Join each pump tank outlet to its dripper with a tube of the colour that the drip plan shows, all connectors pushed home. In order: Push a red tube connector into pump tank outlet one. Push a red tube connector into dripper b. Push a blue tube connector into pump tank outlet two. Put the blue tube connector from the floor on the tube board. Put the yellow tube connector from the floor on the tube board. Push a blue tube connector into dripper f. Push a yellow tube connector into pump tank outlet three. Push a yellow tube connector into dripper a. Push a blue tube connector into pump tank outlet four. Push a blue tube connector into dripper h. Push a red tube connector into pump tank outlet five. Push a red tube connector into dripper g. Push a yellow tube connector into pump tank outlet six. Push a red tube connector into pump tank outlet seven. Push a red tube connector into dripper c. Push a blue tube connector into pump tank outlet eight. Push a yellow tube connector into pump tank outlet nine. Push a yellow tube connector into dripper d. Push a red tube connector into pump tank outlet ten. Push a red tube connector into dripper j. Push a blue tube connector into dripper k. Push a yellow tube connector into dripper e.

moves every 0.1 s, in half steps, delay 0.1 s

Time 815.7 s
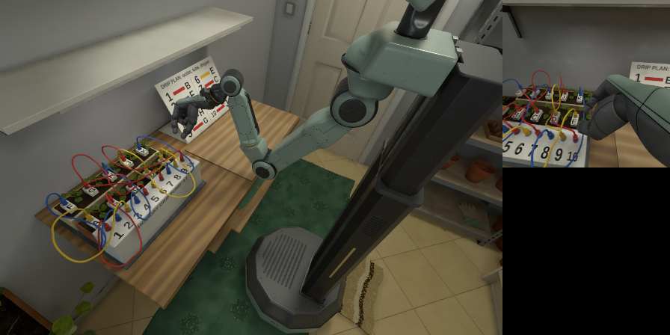C546 R448641426468584455421503561010t519535649i520577650m508552589r487548579e530670419

R572474483503498516500t500492500i499508500
R574474483504490518500t500490500i499510500
R556480487507482513500t500489500i499511500
R535488491510474508500t500489500i499511500
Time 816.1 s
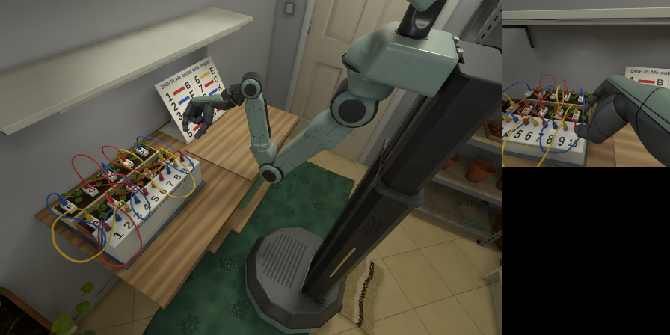C546 R462636422461581456418491556027t519525649i520588651m508552590r487548579e539675419

R521492494509472506500t500492500
R518494496498480502500
R520492498486490501500
R522494498475498499500
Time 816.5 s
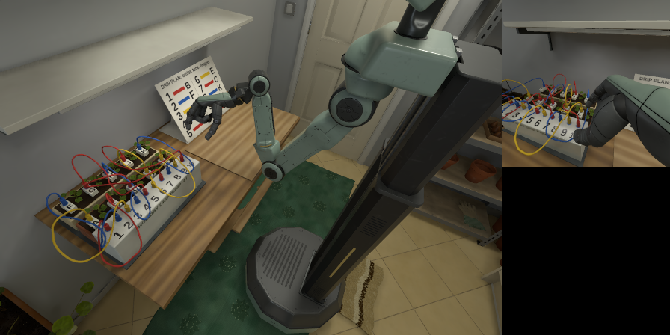C546 R467634421465580451411488543038t519517649i519595650m508552590r487548579e542675423

R524494499471502496500
R534490497471494498500
R547484492476484503500
R559480488478478504500
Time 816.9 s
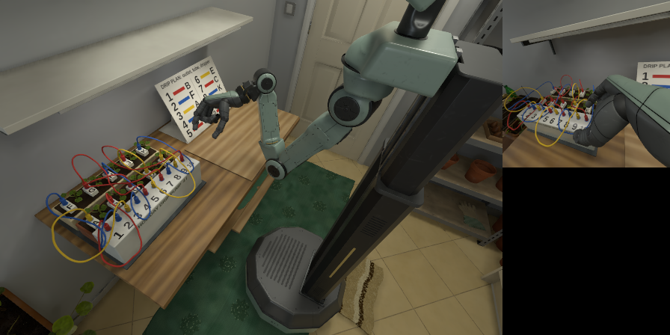C546 R475632419468568434409497541038t519517649i519596650m508552590r487548579e547676426

R561478488481476506500
R539486492487484505500
hold
R500500500500498498500
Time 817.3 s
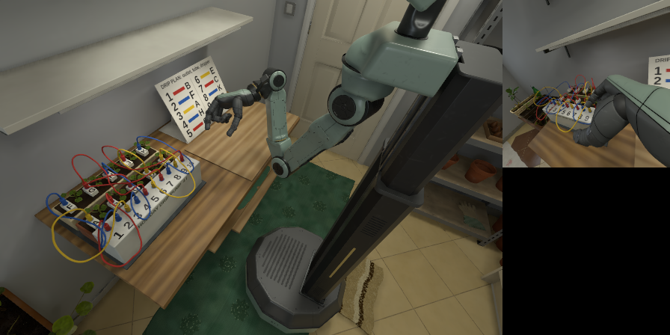C546 R484628417474560424405498531038t519517649i519596650m508552590r487548579e552677428

hold
hold
R500500500
hold
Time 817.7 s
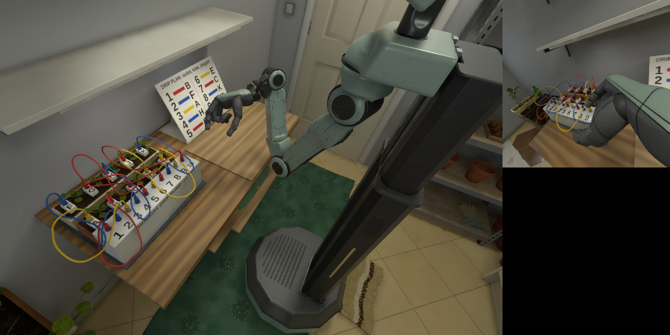C546 R484628417475560424405498530038t519517649i519596650m508552590r487548579e551676429

hold
hold
hold
hold
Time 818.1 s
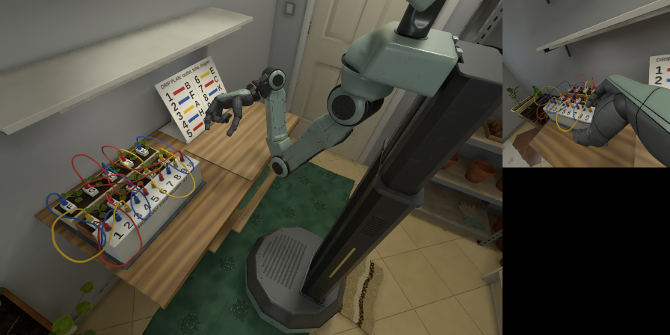C546 R483628417475561424405498530038t519517649i519596650m508552590r487548579e551676429

hold
hold
